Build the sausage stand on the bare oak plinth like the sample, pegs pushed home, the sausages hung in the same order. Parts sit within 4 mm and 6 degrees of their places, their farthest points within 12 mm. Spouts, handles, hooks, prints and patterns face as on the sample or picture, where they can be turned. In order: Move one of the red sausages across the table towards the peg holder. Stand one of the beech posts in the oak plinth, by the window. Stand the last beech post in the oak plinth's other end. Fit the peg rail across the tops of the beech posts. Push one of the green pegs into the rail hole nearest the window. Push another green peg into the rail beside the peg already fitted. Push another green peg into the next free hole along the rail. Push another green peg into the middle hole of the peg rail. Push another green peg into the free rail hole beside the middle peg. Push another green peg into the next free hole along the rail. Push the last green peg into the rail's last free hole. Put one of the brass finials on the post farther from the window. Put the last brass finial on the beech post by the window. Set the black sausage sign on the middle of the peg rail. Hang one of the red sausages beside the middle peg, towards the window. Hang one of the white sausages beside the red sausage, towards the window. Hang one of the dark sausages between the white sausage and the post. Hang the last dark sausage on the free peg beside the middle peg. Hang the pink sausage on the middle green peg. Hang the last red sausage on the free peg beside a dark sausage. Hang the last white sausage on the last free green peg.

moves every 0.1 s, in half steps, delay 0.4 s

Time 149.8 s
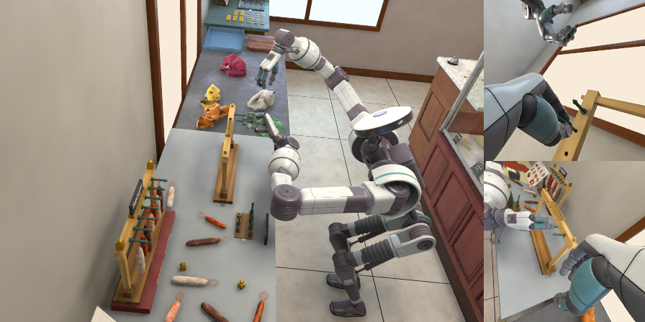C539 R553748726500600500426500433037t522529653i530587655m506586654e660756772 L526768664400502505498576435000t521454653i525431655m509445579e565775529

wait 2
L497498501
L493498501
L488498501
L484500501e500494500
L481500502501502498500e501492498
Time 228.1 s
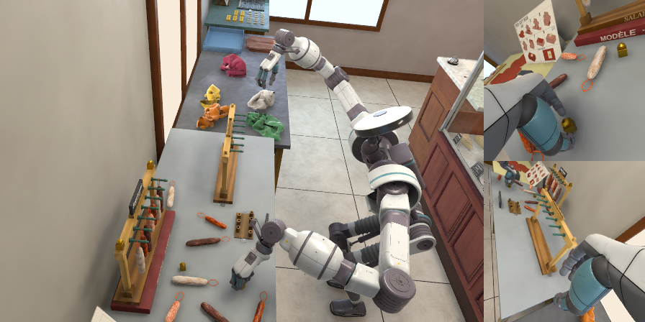C539 R554748726500600500426500433037t522529653i530587655m506586654e660756772 L525824469500600500570500572023t521472653i522412655m509446593e648782437

Lt500497500i500505500
Lt500497500i500505500
Lt500497500i501505500
Lt500496500i501505500
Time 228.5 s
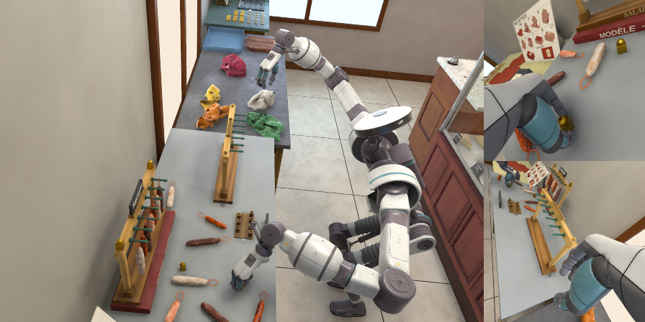C539 R553748726500600500426500433037t522529653i530587655m506586654e660756772 L525828469500600500570500572015t521468653i523418655m509446593e649782437

Li501505500
Lt500496499i500505498m500500499
Lt501488496i502513495m500500496
L500492500t502479493i503520492
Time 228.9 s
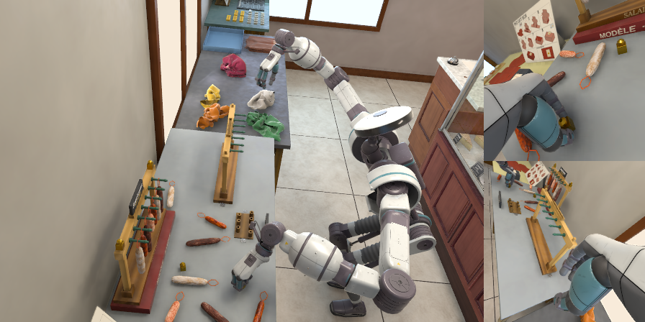C539 R553748726500600500426500433037t522529653i530587655m506586654e660756772 L525827469499600500570500572009t522464653i524424655m509446593e649782437

L500482500t503477493i504521492m500500496e497492501
L500464504m500500496e498488499
L499450511500502500500m500500496
L495444529500506500500i503521492m500500496
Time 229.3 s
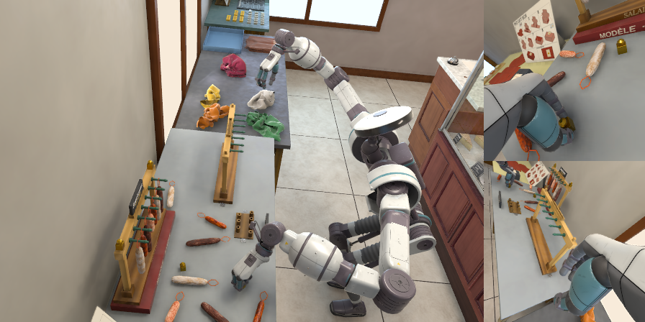C539 R553748726500600500426500433037t522529653i530587655m506586654e660756772 L525827469500600500570500572007t521463653i524427654m509445591e649782437

L490442546500510500500m500500496
L487444567501514498500
L484446581501516498500m500500496
L483448589500518500500
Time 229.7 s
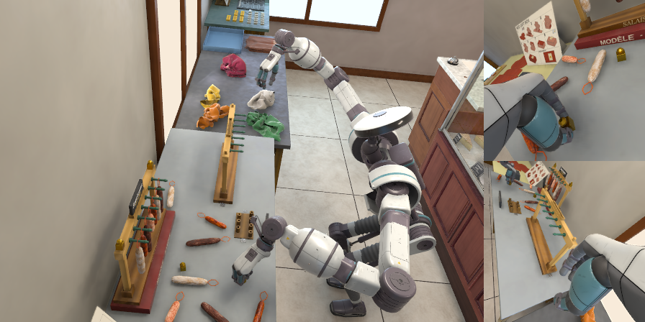C539 R554748726501600500426500433037t522529653i530587655m506586654e660757772 L525819471499600500570500571005t521462653i525427654m509445586e648780437

L483448589500518500500e445484523
L484446587500518500500m500499498
L484446585501518498500
L484448585501518498500
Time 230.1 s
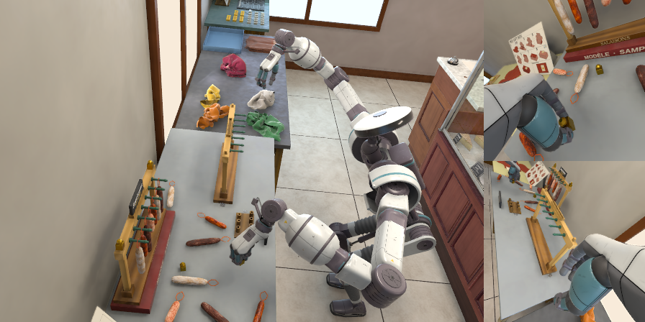C539 R554748726500600500426500433037t522529653i530587655m506586654e660756772 L523808485500600500577500563006t521462653i525427654m509445581e640779440

L482446586500518500500
L484448587500518500500
L484448587501518498500e439474540
L484448587501518498500
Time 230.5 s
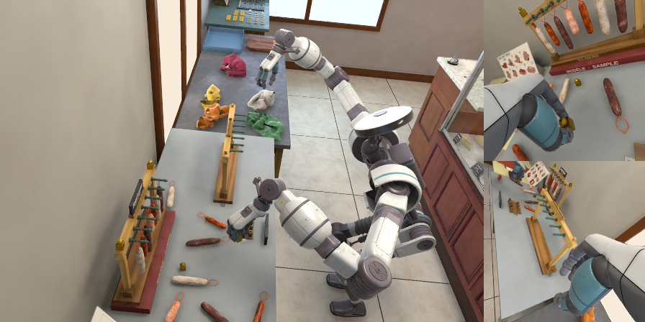C539 R554748726500600500426500433037t522529653i530587655m506586654e660756772 L520798502500600500584500554006t521462653i525427654m509444579e628777445

L484446587500518500500
L484446587502518501500
L484446587502518501500e447470548
L484446587500518500500
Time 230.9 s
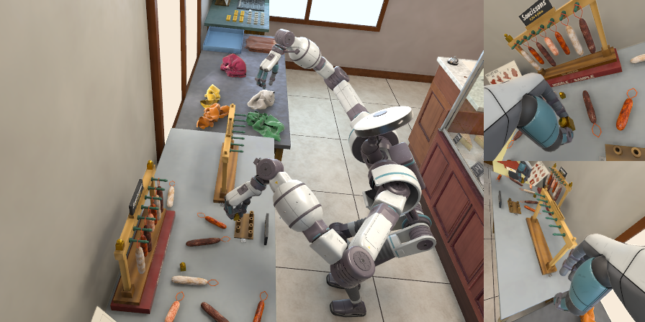C539 R553748726501600500426500433037t522529653i530587655m506586654e660756772 L516787520501600500591499542006t521462653i525427654m509444579e615773453

L484446587500518500500
L484448587500518500500
L484448587500518500500t505478493
Re500500500 L484448587502518501500e456466561
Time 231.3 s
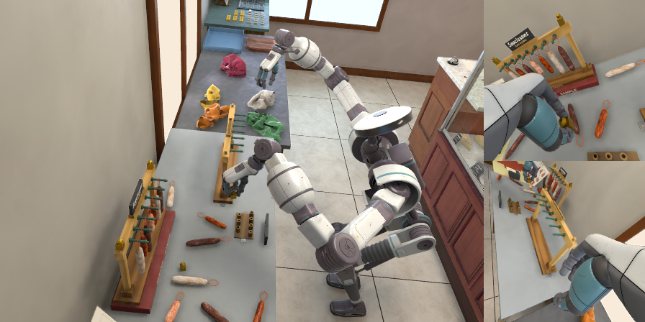C539 R553748726501600500426500433037t522529653i530587655m506586654e660756772 L512774541501600500596499528006t521462653i525427654m509444579e603768463

L484448585502518501500e461464559
L484446585500518500500e461464565
L484446587500518500500e462468568
L484450585502516501500e466464568
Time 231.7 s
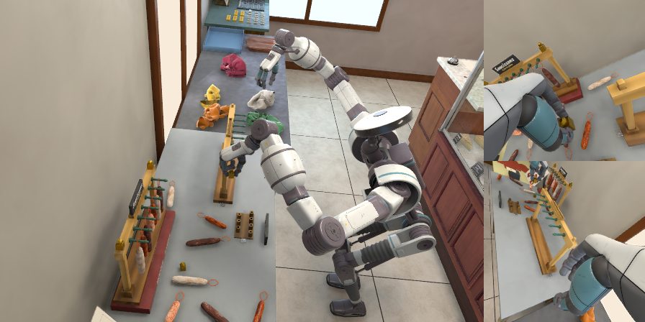C539 R553748726501600500426500433037t522529653i530587655m506586654e660756772 L509762560501600500599499515006t522462653i525427654m509444579e592762476

L486460577502516501500
L488482558500512500500
L491502538499508502500
L496518518
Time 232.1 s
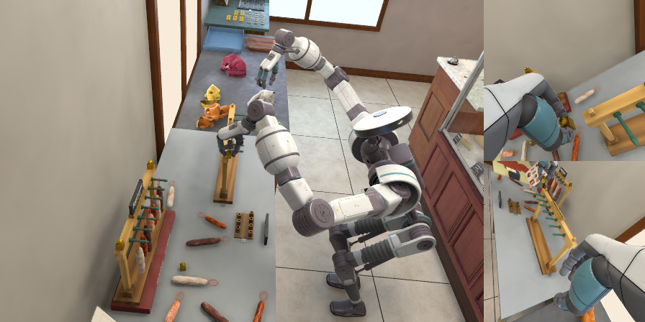C539 R553748726500600500426500433037t522529653i530587655m506586654e660756772 L506751578502600500600498502006t522462653i525427654m509444579e583754490

L500518504502502501500
L501512498
hold
hold
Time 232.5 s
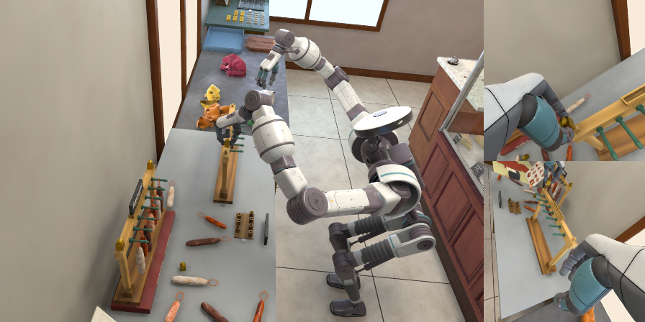C539 R553748727500600500426500433037t522529653i530587655m506586654e660756772 L503748589502600499600498494006t522462653i525427654m509444579e578750500

hold
L500500500500498500500
L498502499500496500500
L496506498500494500500
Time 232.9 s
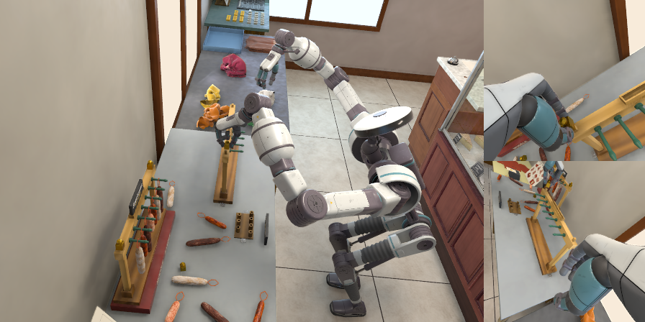C539 R553748726500600500426500433037t522529653i530587655m506586654e660756772 L503751589502600500600498494006t522462653i525427654m509444579e578752500

L496508498500492500500
L496512498497494501500
L498516499497496501500
L500518500
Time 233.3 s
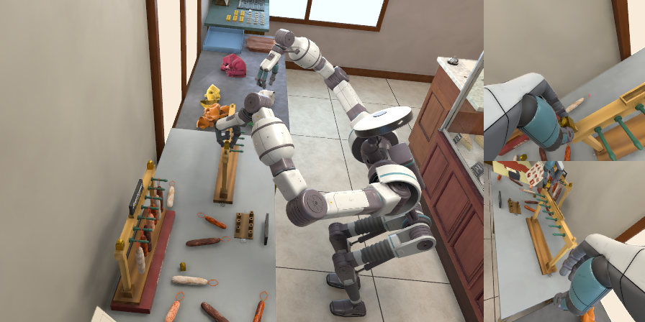C539 R553748726500600500426500433037t522529653i530587655m506586654e660756772 L503751589501600500600498495006t522462653i525427654m509444579e578752500

L500516500
L500512500
L500508500
hold
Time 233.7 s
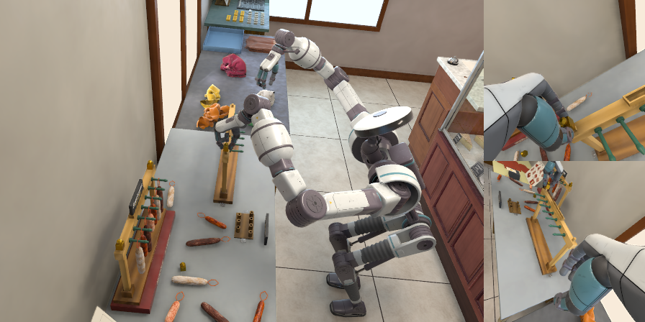C539 R553748727500600500426500433037t522529653i530587655m506586654e660756772 L503754589501600499600499500006t522462653i525427654m509444579e578753500

hold
hold
L500508500
L500512500
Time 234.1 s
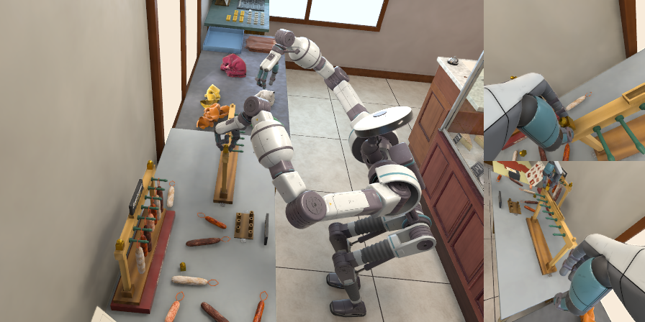C539 R554748726500600500426500433037t522529653i530587655m506586654e660756772 L503756589501600499600499500006t522462653i525427654m509444579e578754499

L500518500
L500522500499502497500
L500524500
L500522500e503502493
L500518500e503502493
L500520500
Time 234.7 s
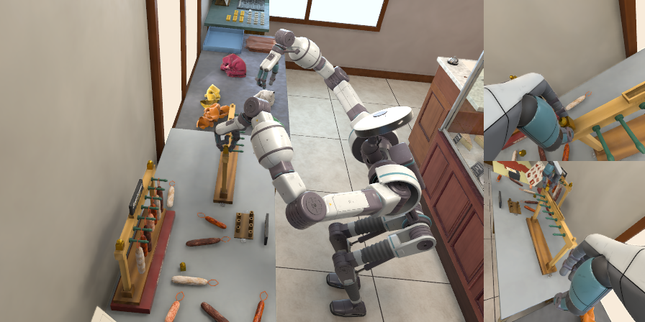C539 R554748726500600500426500433037t522529653i530587655m506586654e660756772 L503757589501600499600499500006t522462653i525427654m509444579e578755499

hold
hold
L497518501t503484496i502516495
L497514501t501494499i501505499
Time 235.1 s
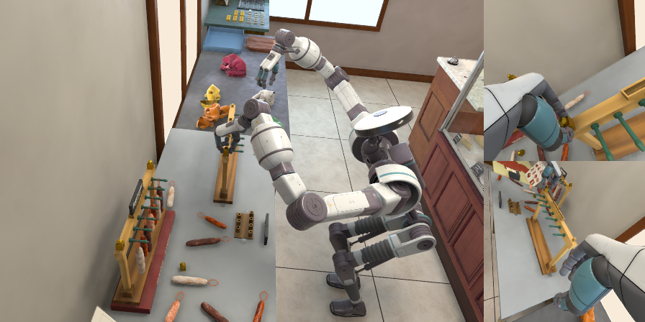C539 R554748727500600500426500433037t522529653i530587655m506586654e660756772 L503759589501600499600499499006t522462652i525426654m509444579e578755498

L498510499t500501500i500499500
L498506499
L500504500t500501500i500499500
L500498500
Lt500502500i499497500
Lt500507500i499491500m500501504
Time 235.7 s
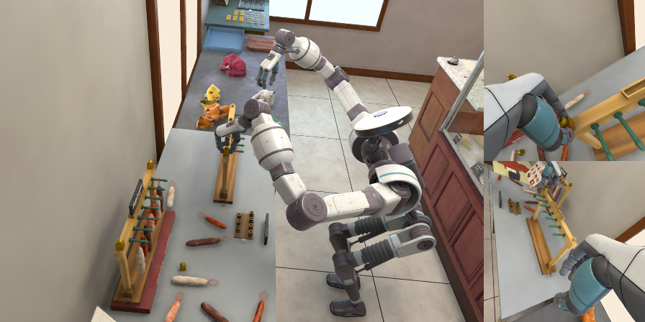C539 R554748727500600500426500433037t522529653i530587655m506586654e660756772 L503759589502600499600498499008t522464653i525425655m509444579e578756498

L500490500t499509500i498490500m500500507
L500480500t500505500m500500507
L499468497t500501500m500500508
L496462489t500499500i500498500m500500503
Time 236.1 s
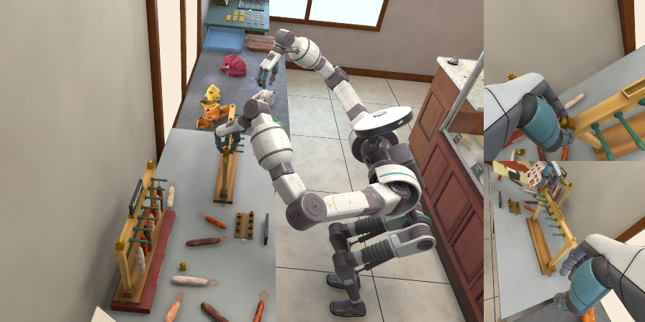C539 R554748726500600500426500433037t522529653i530587655m506586654e660756772 L503759589502600499600498499011t522465653i524423655m509444579e578755498

L489478471500496500500t500502500i500496500m500500503
L482504449m499500503
L474530428500496500500i499498500e522518453
L471544416500494500500
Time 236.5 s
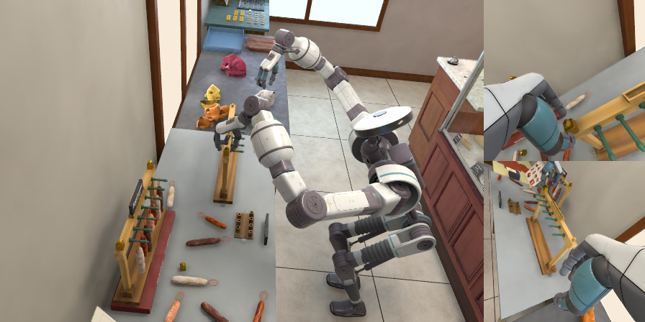C539 R553748726500600500426500433037t522529653i530587655m506586654e660756772 L503754588502600499600498499022t522472653i523414655m509445588e578754499

L471550411499494502500m500500502
L471550416501494503500
L471550416502494501500
L471548416500494500500e527526455
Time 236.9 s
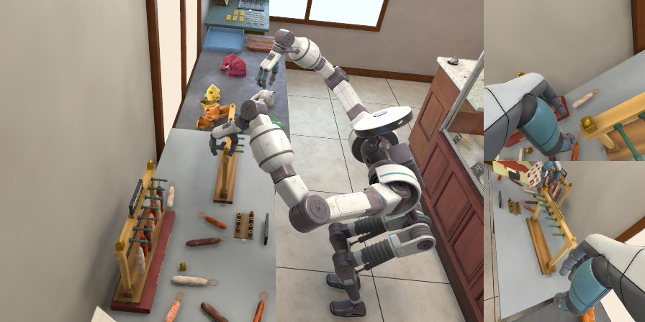C539 R554748727500600500426500433037t522529653i530587655m506586654e660756772 L500754579502600498600498501025t522473653i522410655m508445591e580754495

L469550415500494500500e529526456
L472548414499494502500e528526460
L470552413499494502500e526526464
L469548415499494502500
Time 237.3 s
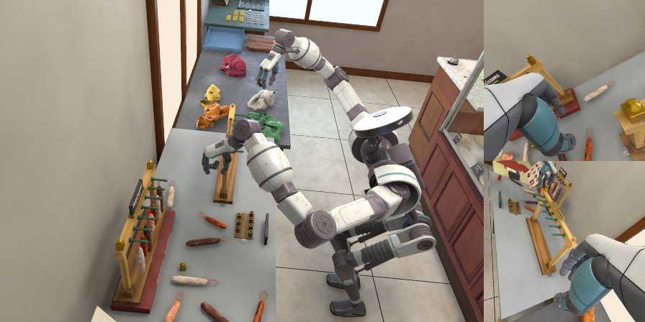C539 R554748726500600500426500433037t522529653i530587655m506586654e660756772 L493765561501600499600499506025t522474653i522410655m508445593e585762484

L471550416500494500500
L471550416502494501500
L472550414501494503500
L472550414499494502500e523518475
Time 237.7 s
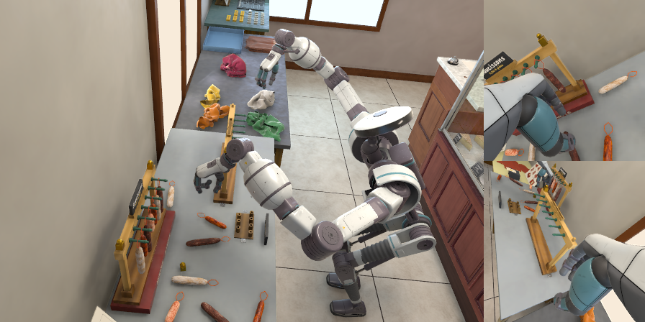C539 R553748726500600500426500433037t522529653i530587655m506586654e660756772 L487775543501600499600499510025t522474653i522410655m508445593e591767475

L472550414499494502500e522514477
L471548416499494502500e517516482
L469550415500494500500e516518485
L469550415502494501500
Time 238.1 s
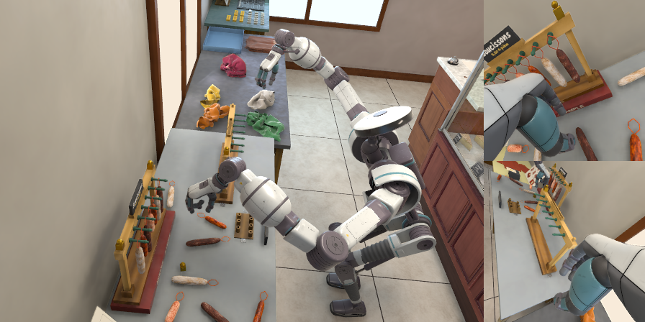C539 R553748726500600500426500433037t522529653i530587655m506586654e660756772 L480787523501600500599499515025t522474653i522410655m508445593e596773469

L471550416501494503500
L474550419499494502500
L478552434499494502500
L484550455
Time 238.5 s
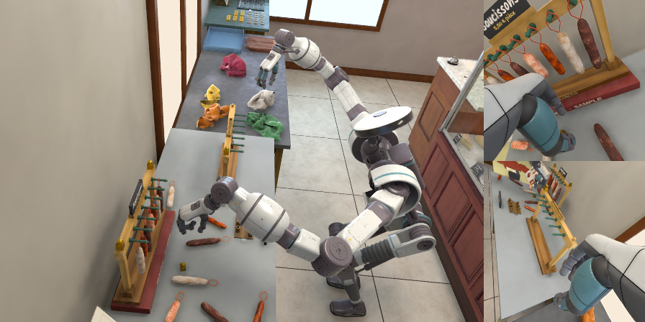C539 R554748727500600500426500433037t522529653i530587655m506586654e660756772 L473798504501600500598499519025t522474653i522410655m508445593e600777465

L491540476
L498526490
L501512498
L500504500
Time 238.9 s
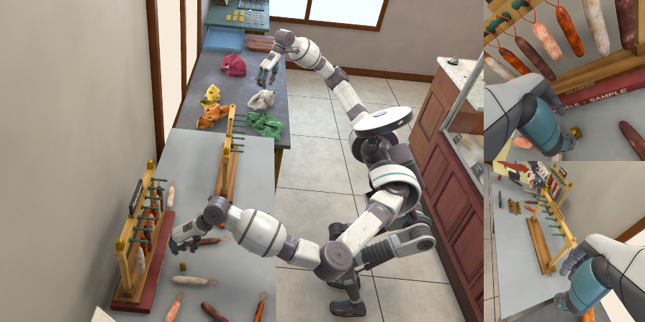C539 R554748726500600500426500433037t522529653i530587655m506586654e660756772 L468808489500600501597499523025t522474653i522410655m508445593e601781464

hold
hold
L500504500
L500512500e504496497
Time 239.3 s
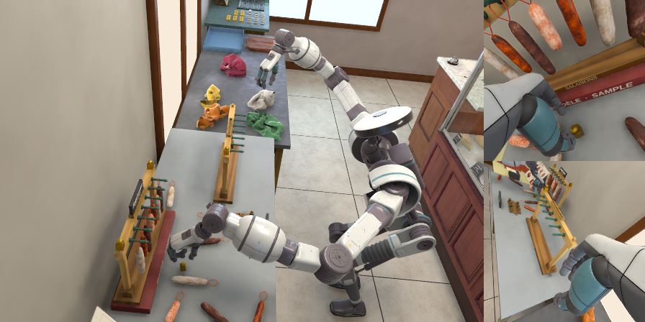C539 R554748726500600500426500433037t522529653i530587655m506586654e660756772 L467813487500600501597500523025t522474653i522410655m508445593e602784463

L500524500
L500532500
L499540502
L499540502t500499500i500502500
L502538501t500496500i501506500
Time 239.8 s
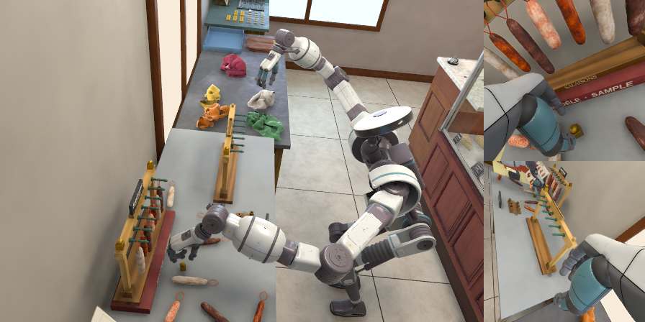C539 R553748726500600500426500433037t522529653i530587655m506586654e660756772 L467815487500600500597500523025t522474653i522410655m508445593e602784463

L500530500
L500518500t500496500i501506500
L500512500t500497500i501506500
Li500505500
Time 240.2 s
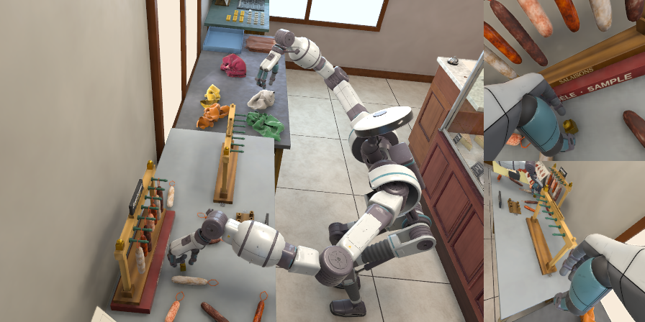C539 R553748726500600500426500433037t522529653i530587655m506586654e660756772 L467822487500600500597500523025t522474653i522410655m508445593e603786463

Lt499497500i500505500
Lt499497500i500505500
Lt500496500i501505500
Lt500496500i501506500
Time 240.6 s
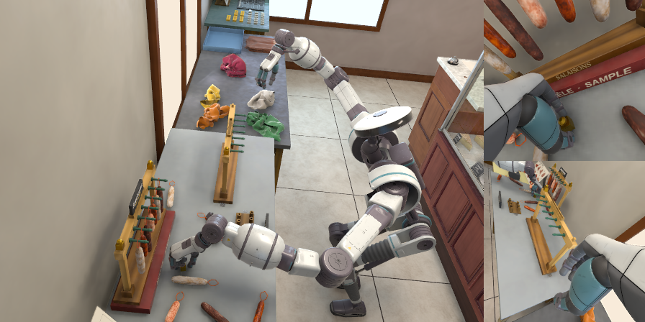C539 R553748726500600500426500433037t522529653i530587655m506586654e660756772 L467827487500600500597500523016t522469653i523419655m508445593e603788463

Lt500496500i500506500
Lt500498500i500504499
Lt501489497i502511496m500501497
L500500500t502480494i503519492m500501496
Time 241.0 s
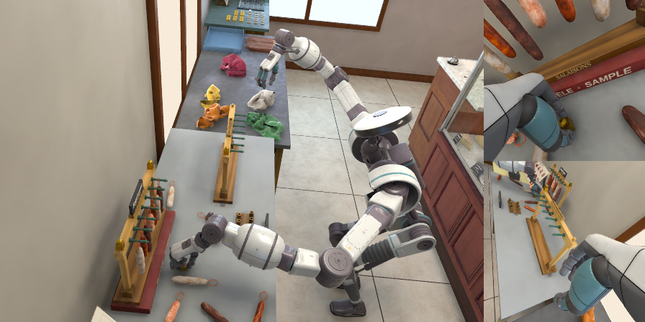C539 R554748726500600500426500433037t522529653i530587655m506586654e660756772 L467827487500600500597500523010t521465653i524424655m508445593e603788463

L500492500t503477492i504521491
L502480501t503476493i504522492m500500496
L500464504t503477493m500500496
L501452512m500500496
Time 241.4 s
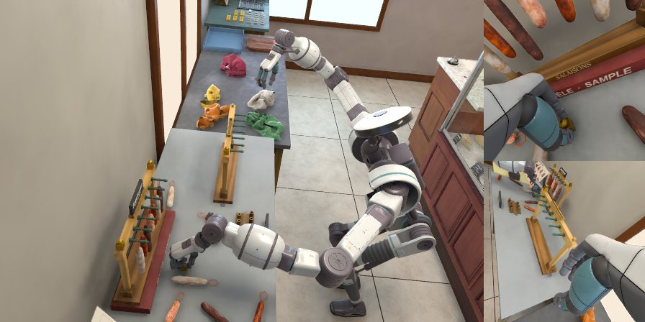C539 R554748726500600500426500433037t522529653i530587655m506586654e660756772 L467827487500600500597500523007t521464653i524427655m508446591e603788463

L502446529i503523491m500500496e490474507
L502446552501504498500
L503450574503506499500t504478493m500500496
L506454587503506499500
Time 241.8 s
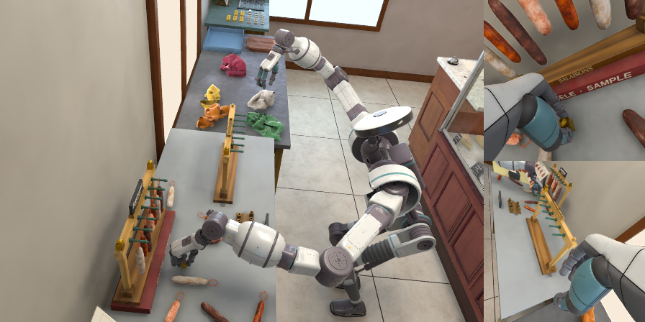C539 R553748726501600500426500433037t522529653i530587655m506586654e660756772 L467823487500600501597500523005t521463653i525427655m508446587e603787463

L506456591503506499500m500500497
L505454593504506500500m500499498e476480524
L507454594505506498500
L509454595505506498500
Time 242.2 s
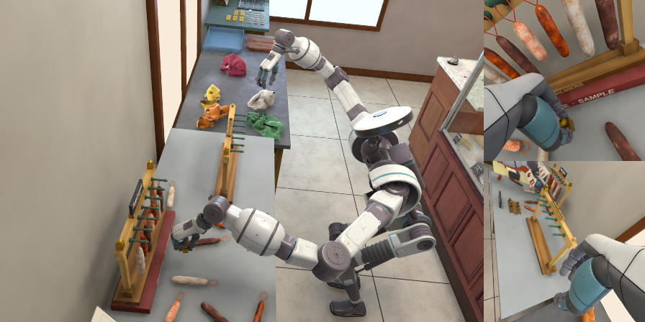C539 R554748726500600500426500433037t522529653i530587655m506586654e660756772 L468812497500600502598500521006t520463653i524427655m508446583e600783465

L509456595503506499500
L507456594503506499500e474480532
L507458594503506499500e470478537
L510458593503506499500e471480537
